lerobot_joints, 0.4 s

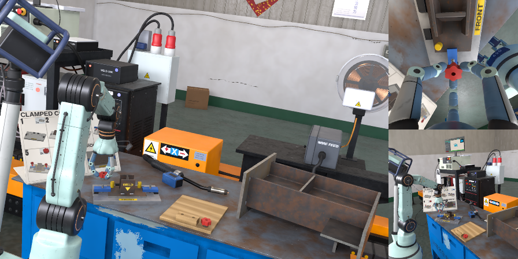R joints -15 -11 118 -3 62 -167, 316 83 996, 0 0 -100, -100 -6 0, 31, tips 0 -23 146, 20 12 146, -21 12 146. Torso joints 155. Base. Camera -982 -718 1624, 91 32 -26, 36 -92 13
{"j1.pos": -15.4, "j2.pos": -10.7, "j3.pos": 117.5, "j4.pos": -3.2, "j5.pos": 62.3, "j6.pos": -167.0, "grip.pos": 22, "thumb_x.pos": 0.0, "thumb_y.pos": -22.8, "thumb_z.pos": 146.3, "index_x.pos": 20.2, "index_y.pos": 11.7, "index_z.pos": 146.3, "middle_x.pos": -20.5, "middle_y.pos": 11.9, "middle_z.pos": 146.3, "t1.pos": 155.0, "forward.pos": 0.0, "left.pos": 0.0, "turn_left.pos": 0.0}

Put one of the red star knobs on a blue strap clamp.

{"j1.pos": -15.3, "j2.pos": -10.0, "j3.pos": 119.1, "j4.pos": -3.2, "j5.pos": 59.8, "j6.pos": -167.6, "grip.pos": 11, "thumb_x.pos": 0.0, "thumb_y.pos": -12.8, "thumb_z.pos": 142.3, "index_x.pos": 7.3, "index_y.pos": 5.1, "index_z.pos": 141.0, "middle_x.pos": -6.3, "middle_y.pos": 3.3, "middle_z.pos": 139.4, "t1.pos": 155.0, "forward.pos": -0.1, "left.pos": 0.1, "turn_left.pos": 0.0}
